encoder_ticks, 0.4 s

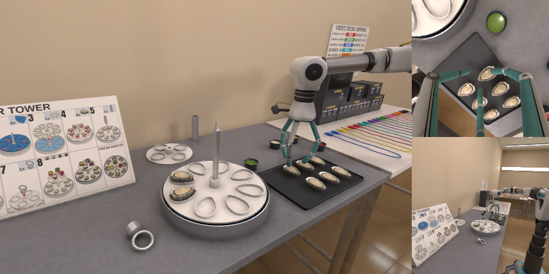R joints 95 67 -99 110 -91 83 -54, 450 -284 894, -1 1 -100, 12 -99 -1, 57, tips 0 -35 200, 30 18 199, -30 17 200. Torso joints 340. Base. Camera 185 405 1253, 65 -65 -38, -70 -71 1
3127,2811,921,3294,1010,2994,1431,57,0,-35,200,30,18,199,-30,17,200,340,0,0,2048

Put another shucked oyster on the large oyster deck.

3107,2827,912,3254,996,2970,1364,58,0,-35,200,31,18,199,-31,17,200,341,0,0,2048
